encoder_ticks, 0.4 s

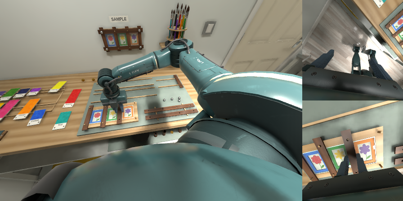R joints 88 34 -102 100 -94 77 97, 452 -129 906, 0 0 -100, -50 -86 0, 23. L joints 112 65 -85 125 -67 104 -116, 331 251 1129, 0 0 -100, 0 -100 0, 110. Torso joints 421. Base. Head -40 48. Camera 90 -51 1347, 51 -43 -74, -64 -77 0
3046,2439,887,3186,974,2928,3147,23,3326,2789,1079,3475,1283,3237,725,110,421,0,0,2048,1593,2593

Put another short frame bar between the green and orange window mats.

3036,2437,883,3182,964,2920,3147,18,3326,2789,1079,3475,1283,3237,725,110,421,0,0,2048,1595,2592
